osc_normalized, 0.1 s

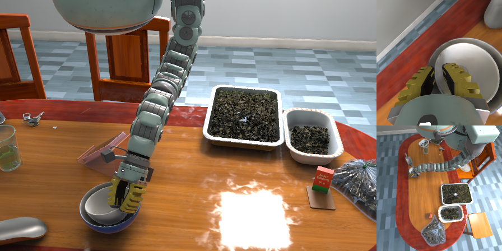R 134 -560 83, -25 -67 -70, -84 51 -19, 14. Camera 338 -1132 736, -6 81 -58, 100 8 0

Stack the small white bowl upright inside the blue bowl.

[-0.001, -0.001, 0.006, 0.000, 0.000, 0.000, -0.08]
